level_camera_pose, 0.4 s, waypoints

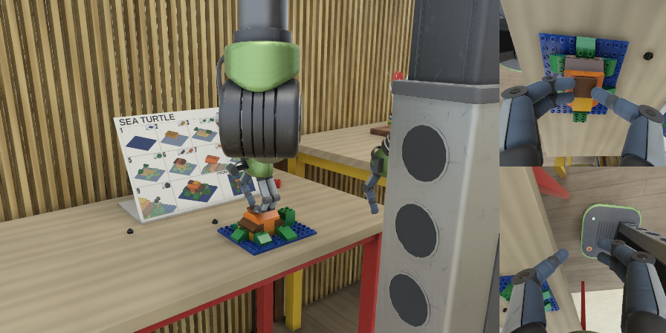R 309 361 887, 0 100 -1, 56 -1 -83, 42, tips 0 -30 145, 12 30 147, -12 29 146. L 12 365 926, -2 100 3, -57 -4 82, 21, tips 0 20 129, 12 -18 130, -12 -18 131. Base. Camera 438, 0 27 96, 100 1 0
R577590472500600499556499417042t500500500i500500500m500500500 L503591481498600503443496582021t500500500i500500500m500500500 B500500500

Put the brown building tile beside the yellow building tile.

R577590472500600499556499417043 L503591482494600500443496582006t500497499i500503499m500502499
